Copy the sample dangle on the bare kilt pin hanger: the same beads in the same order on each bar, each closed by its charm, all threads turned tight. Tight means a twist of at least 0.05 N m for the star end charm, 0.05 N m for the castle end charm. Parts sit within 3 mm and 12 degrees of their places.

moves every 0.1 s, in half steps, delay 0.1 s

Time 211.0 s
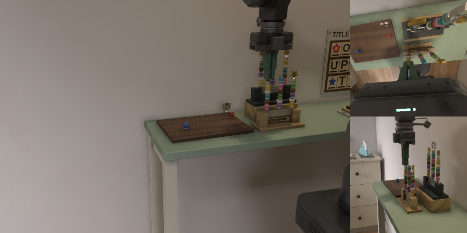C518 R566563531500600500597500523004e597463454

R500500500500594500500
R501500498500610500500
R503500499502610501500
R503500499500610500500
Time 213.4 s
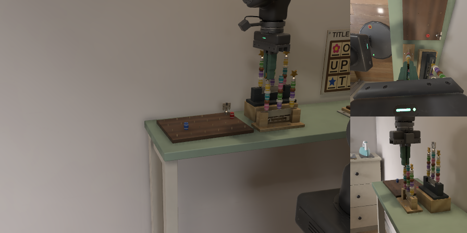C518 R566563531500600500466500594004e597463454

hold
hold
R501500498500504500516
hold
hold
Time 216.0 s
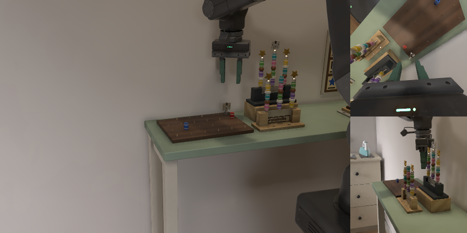C518 R541574553502600506403501522037e579471475

R494562506506428501500
R497538501505434503500
R501516498502460501500
hold
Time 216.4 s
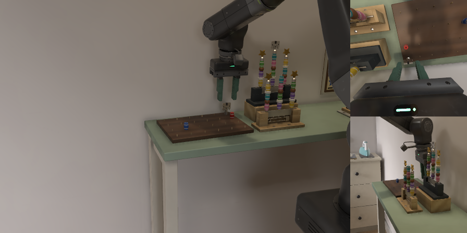C518 R540586554497600508404500472037e574475481

hold
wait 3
R502498497
hold
hold
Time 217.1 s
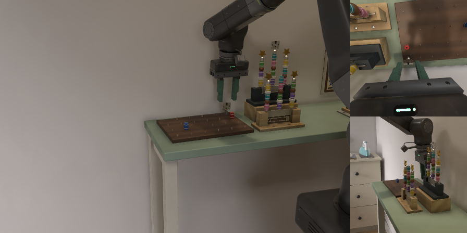C518 R540586554498600508404500471037e574475481

hold
R502506504
R500512507502502501500
R500520507
R502522501
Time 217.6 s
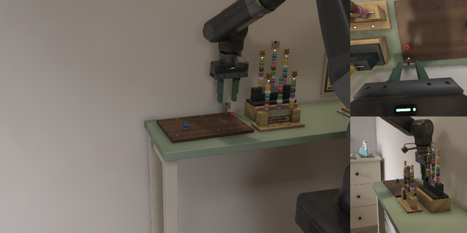C518 R540587555497600509404500471037e574475482

R501516498
hold
R501500498
R503498499500500500482
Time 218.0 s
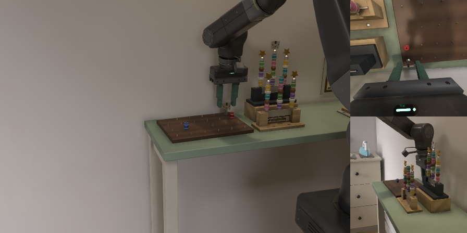C518 R539591555497600509404500472037e573477484

hold
R502500497
R502500497
hold
hold
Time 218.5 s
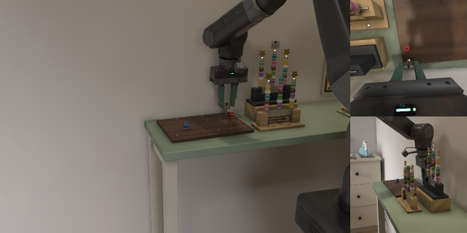C518 R540591555498600509404500472028e573477484

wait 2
R501488498
R501474498
R501450498
R501428498
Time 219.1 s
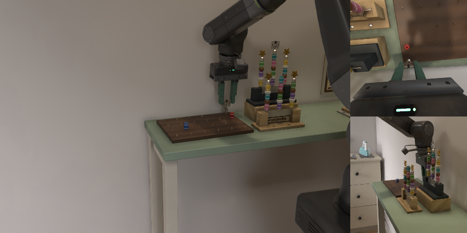C518 R540587555498600509404500472028e573476482

R503410499
R504404498500496500500
R507404495500472500500
R512404491500446500500
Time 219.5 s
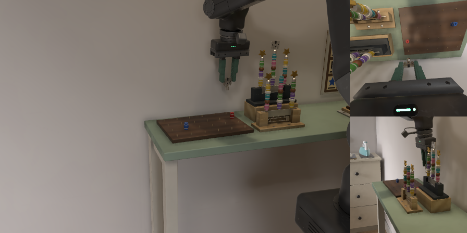C518 R540568555497600509405500467027e579471476

R521404487500436500500
R529408482500434500500
R537414475498434499500
R549422470498434499500
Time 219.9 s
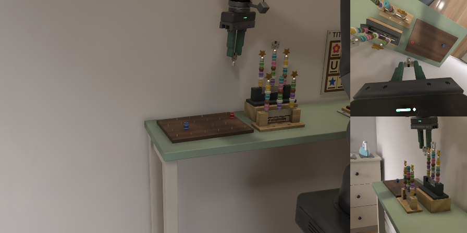C518 R545547552493600507432500427027e586467468

R559432465500434500500
R568446458500432500500
R575466453500432500500
R580490453500434500500
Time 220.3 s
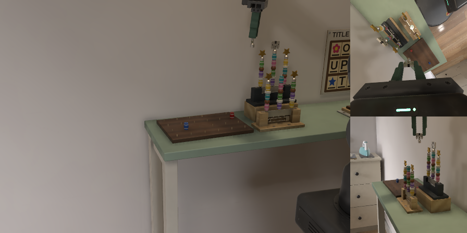C518 R558534544491600502477500403027e595463458

R576520456501434498500
R566548462501434498500
R546568471498434499500
R529574482498432499500
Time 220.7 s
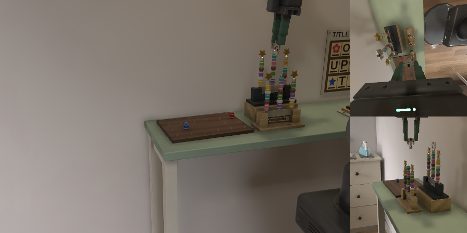C518 R575543534491600497533500406027e602462449

R514558492501432498500
R506536494503438499500
R502516497500462500500
hold
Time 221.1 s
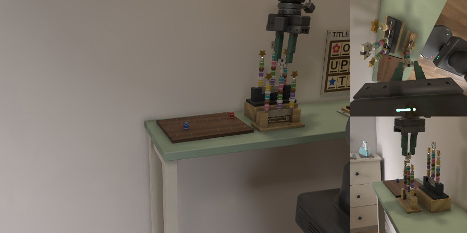C518 R576552533493600494568500427027e601462452

hold
hold
R500500500
R500504500
R500506500
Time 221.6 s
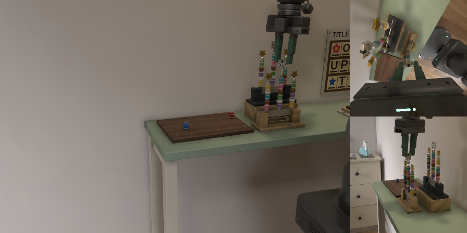C518 R576552533493600493569500428027e601462453

R500508500
R501510498
R501510498502500501500
R501498498500500500500
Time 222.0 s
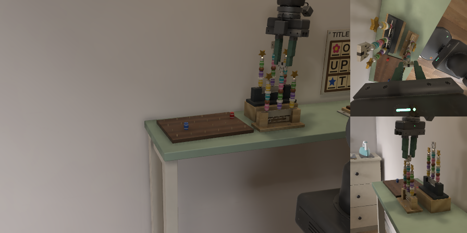C518 R577554533493600494569500428027e601462453

hold
hold
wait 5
R499496497
hold
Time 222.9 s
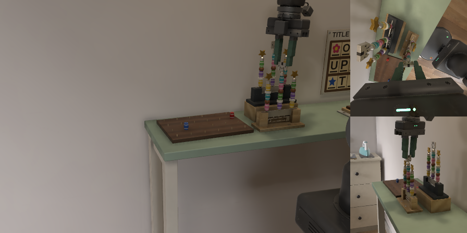C518 R577554533493600494569500428027e601462453

hold
R500502500
R500506500
R501510498
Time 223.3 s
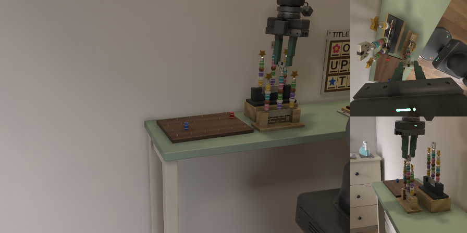C518 R576554533493600493569500428027e601462453

R500500500
R498498499
hold
hold
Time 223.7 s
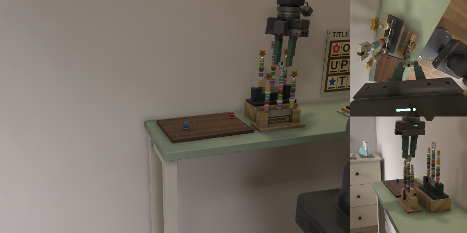C518 R576554533494600493569500428027e601462453

hold
hold
R501500498500548500500
R501500498500598500500
R501500498500614500500
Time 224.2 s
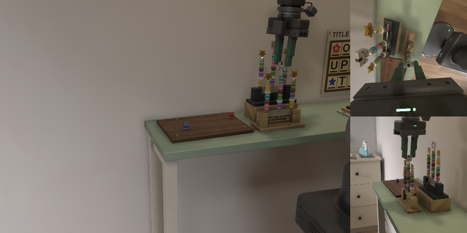C518 R576554533492600496539500408027e602462451

R501500498500614500500
R500500500500614500500
R500500500500614500500
R500498500500614500500
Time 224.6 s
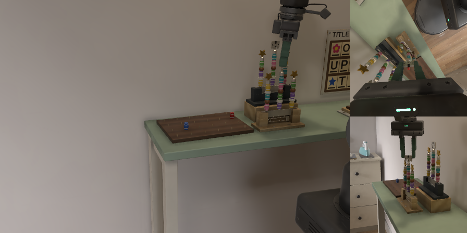C518 R576554533492600504454500411027e603462448

R501498498500616500500
R501500498500616500500
R501500498500614500500
R500500500500614500500
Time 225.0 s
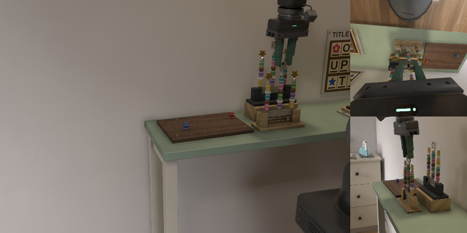C518 R576554533497600509405500468027e604461446

R501500498500616500500
R503498499500616500500
R503498499500616500500
R503500499500616500500
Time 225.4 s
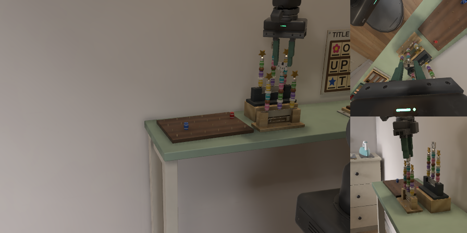C518 R577554533505600508415500553027e602462447

R501500498500614500500
R501498498500614500500
R501498498500616500500
R501498498500616500500
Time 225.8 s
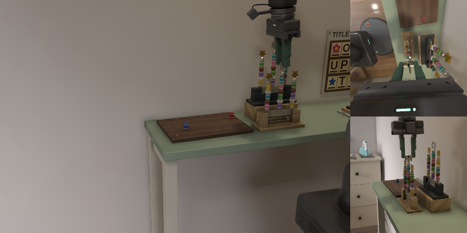C518 R577554533509600501487500599027e600462451

R501500498500614500500
R501498498500614500500
R501498498500608500510
R501500498500568500500
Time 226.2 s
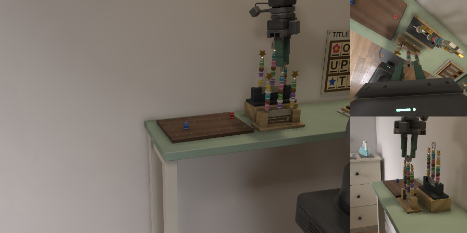C518 R577554533507600494568500574027e599462454

R501498498500524500500
hold
hold
R500500500
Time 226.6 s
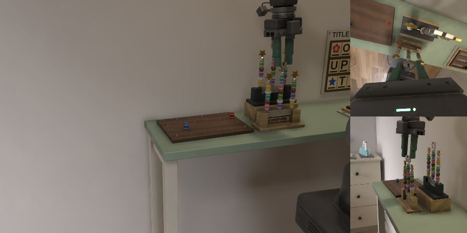C518 R577554533505600493581500558037e599463455

R500500500500492500500
R500500500502454501500
R501502498502412504500
R501502498502394504500
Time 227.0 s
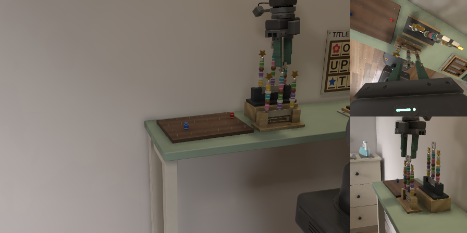C518 R577554533506600495565500576037e599462454

R501502498501392505500
R500502500501392505500
R503502499500392504500
R501502498498392503500
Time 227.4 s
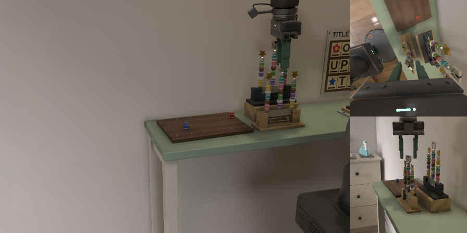C518 R577554533504600501487500599037e600462452

R500502500497392505500
R500504500497392505500
R500502500496392502500
R501500498497392501500
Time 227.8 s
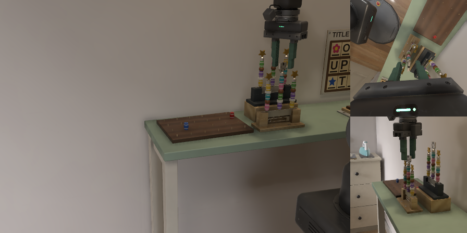C518 R577555533501600501418500558037e601462451

R501500498499390502500
R501500498500390500500
R500500500500392500500
R500500500500392500500
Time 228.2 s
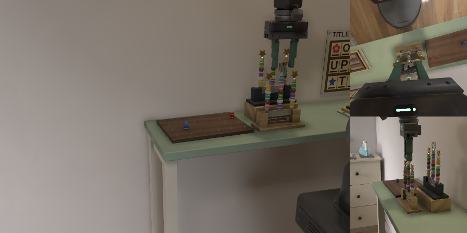C518 R577555533500600500402500478037e601462451

R501500498500392500500
R501498498500392500500
R500498500500392500500
R500500500500392500500
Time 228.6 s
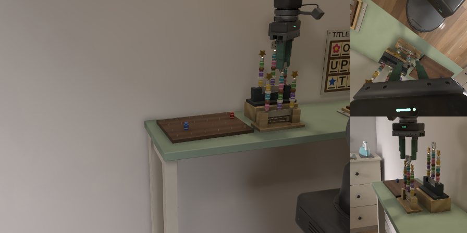C518 R577555533500600500450500413037e601462451

R501500498500400500462
R501500498500438500500
R501498498502478501500
hold
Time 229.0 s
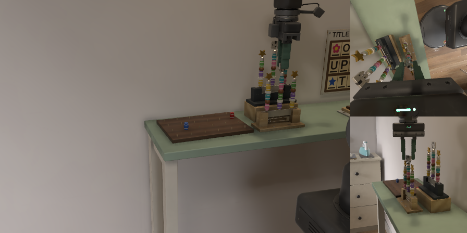C518 R577555533500600500507500400013e601462451

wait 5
R500500500
hold
hold
R500500500500546500500
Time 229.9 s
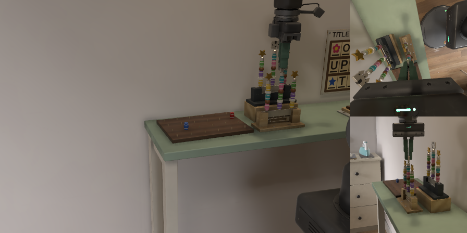C518 R577555533500600500507500400004e601462451

R500500500500590500500
R500500500500604500500
R500500500500606500500
R501500498500608500500
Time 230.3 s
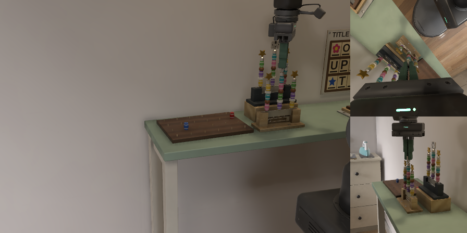C518 R576555533500600500455500411004e601462451

R501500498500608500500
R501500498500606500500
R500500500500606500500
R500500500500606500500
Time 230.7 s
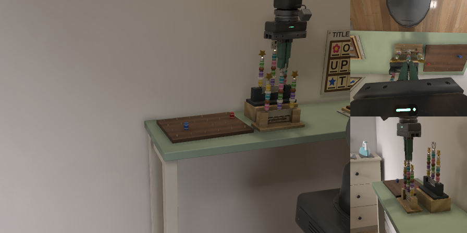C518 R576555533500600500404500473004e601462451

R501500498500606500500
R501500498500608500500
R499500497500608500500
R498500499500606500500
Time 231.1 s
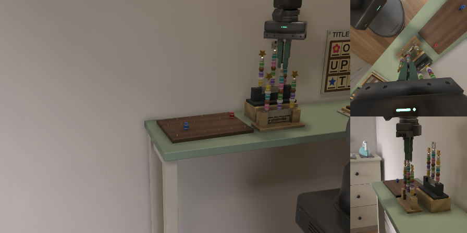C518 R577555533500600500414500552004e601462451

R500500500500606500500
R501500498500606500500
R501500498500606500500
R501500498500608500500
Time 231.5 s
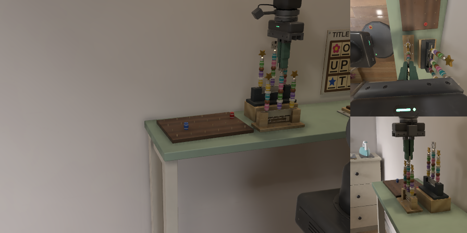C518 R576555533500600500479500598004e601462451

R500498500500608500500
R500498500500606500500
R501500498500598500534
R501498498500562500500
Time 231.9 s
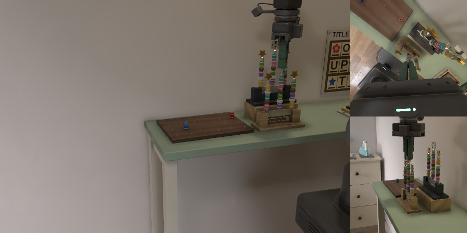C518 R576555533500600500557500582004e601462452

hold
hold
hold
R500500500500500500500
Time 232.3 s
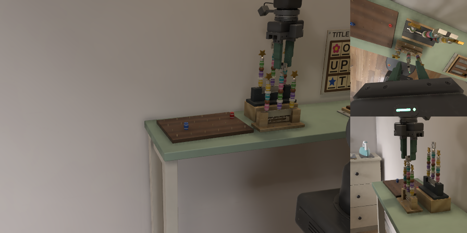C518 R576555533500600500577500564038e601462451

R500500500500492500500
R501500498500452500500
R501500498500408500500
R501500498500388500500
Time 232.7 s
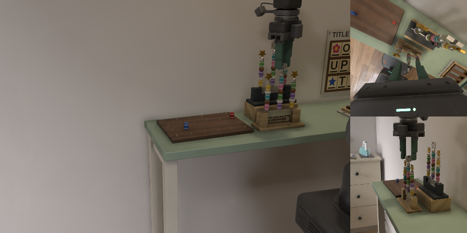C518 R576555533500600500558500581038e601462452

R500500500500386500500
R500498500500386500500
R501498498500384500500
R501500498500384500500
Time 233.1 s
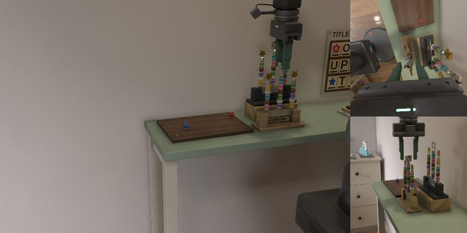C518 R576555533501600500475500597038e601462452

R501500498499386502500
R500500500499386502500
R500498500500384500500
R501498498500384500500
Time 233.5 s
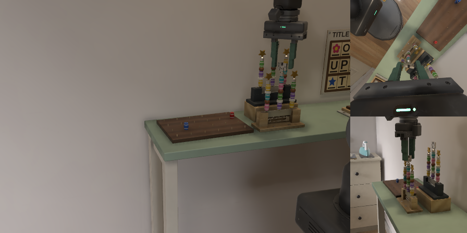C518 R576555533500600500405500532038e601462451

R501500498500386500500
R500500500500386500500
R500500500500384500500
R501500498500384500500
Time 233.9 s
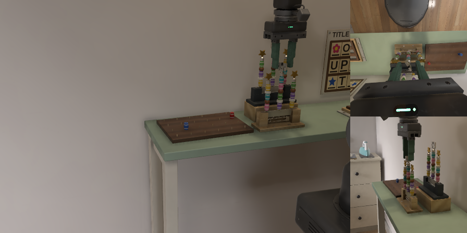C518 R576555533500600500415500447038e601462451

R501500498500386500500
R500498500500386500500
R500498500500386500500
R501500498500384500500
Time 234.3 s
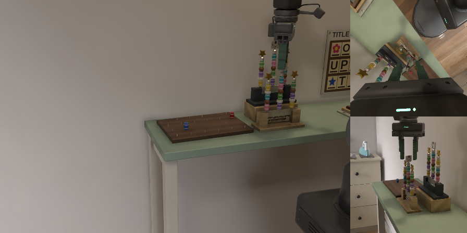C518 R576555533500600500486500401038e601462451

R501500498502384501500
R501498498502386501500
R501498498500386500500
R500500500500384500500
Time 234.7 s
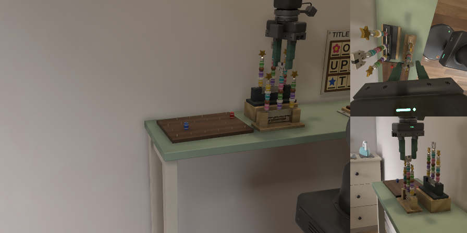C518 R576555533500600500559500419038e601462451

R500500500500384500500
R501500498500386500500
R501500498500394500462
R500500500500434500500
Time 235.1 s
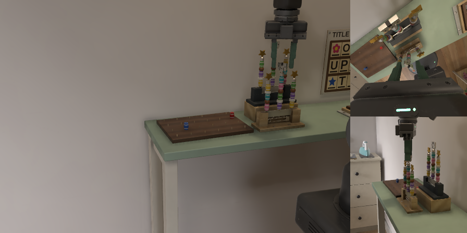C518 R576555533500600500600500503038e601462451

R500498500500478500500
hold
hold
hold
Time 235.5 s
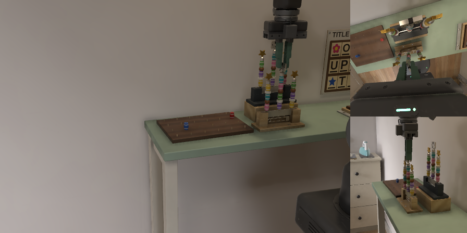C518 R576555533500600500599500513004e601462451

hold
R501500498
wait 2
R500500500500548500500
R500500500500596500500
